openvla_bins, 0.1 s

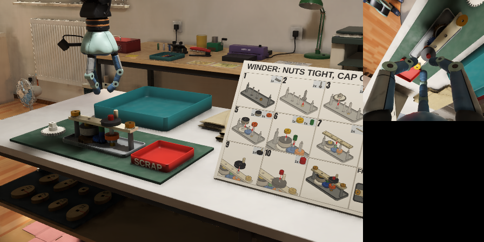R -212 -90 1157, 1 95 31, 39 -29 88, 27, tips 0 -22 146, 19 11 146, -18 10 147. Base. Camera 460, -1 -95 -31

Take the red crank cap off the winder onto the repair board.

128 128 128 128 128 128 49 128 128 128 128 128 128 128 128 128 130 132 128
